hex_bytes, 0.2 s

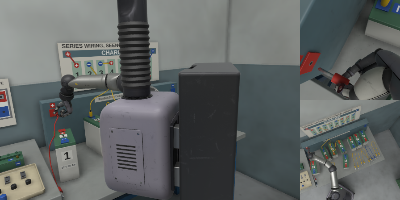R -476 289 1012, -83 56 2, 52 76 38, 5, tips 15 26 104, 14 48 105, 5 38 53, -8 36 46. Base. Camera 503, -1 22 97, 100 4 0

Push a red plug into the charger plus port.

805806807800800800FFF7FB7EB80E7FA818813800800800800800800800800800
